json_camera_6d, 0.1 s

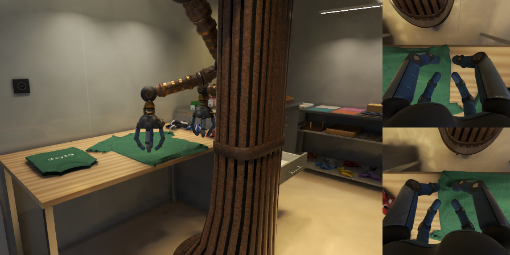R 74 37 1729, -2 97 24, -100 -1 -2, 49, tips 0 -34 179, 34 0 179, 0 34 179, -34 0 179. L -219 104 1433, -2 97 24, 1 24 -97, 49, tips 0 34 179, 34 0 179, 0 -34 178, -34 0 178. Base. Camera 1319, 0 -98 -22
{"right": {"position": [0.074, 0.037, 1.729], "rotation": [0.015, 0.241, -0.970, -1.000, -0.011, -0.019], "gripper": 0.049, "thumb": [0.000, -0.034, 0.179], "index": [0.034, 0.000, 0.179], "middle": [0.000, 0.034, 0.179], "ring": [-0.034, 0.000, 0.179]}, "left": {"position": [-0.219, 0.104, 1.433], "rotation": [1.000, 0.012, 0.017, 0.013, 0.236, -0.972], "gripper": 0.049, "thumb": [0.000, 0.034, 0.179], "index": [0.034, 0.000, 0.179], "middle": [0.000, -0.034, 0.178], "ring": [-0.034, 0.000, 0.178]}, "base": [0.000, 0.000, 0.000]}

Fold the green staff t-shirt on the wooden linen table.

{"right": {"position": [0.056, 0.008, 1.718], "rotation": [0.015, 0.255, -0.967, -0.999, -0.032, -0.024], "gripper": 0.052, "thumb": [0.000, -0.036, 0.179], "index": [0.035, 0.000, 0.179], "middle": [0.000, 0.035, 0.179], "ring": [-0.035, 0.000, 0.179]}, "left": {"position": [-0.226, 0.073, 1.433], "rotation": [0.999, 0.027, 0.021, 0.013, 0.257, -0.966], "gripper": 0.052, "thumb": [0.000, 0.035, 0.179], "index": [0.035, 0.000, 0.179], "middle": [0.000, -0.035, 0.179], "ring": [-0.035, 0.000, 0.178]}, "base": [0.000, 0.000, 0.000]}
